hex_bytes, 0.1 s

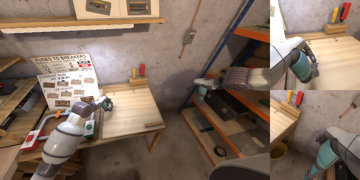R 413 468 424, 0 100 0, -15 0 99, 119, tips 21 -14 152, 30 130 154, 6 130 155. L -188 623 430, 54 84 10, 18 0 -98, 0, tips 24 -44 133, 28 -66 136, 9 -55 84. Base. Head -8 45. Camera 1530, 0 71 71, 100 0 0

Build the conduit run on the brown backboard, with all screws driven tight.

80080080080080080000080080080080080080080080080087483781A7B17C887BFFF800800800800800800800800800800800800800800
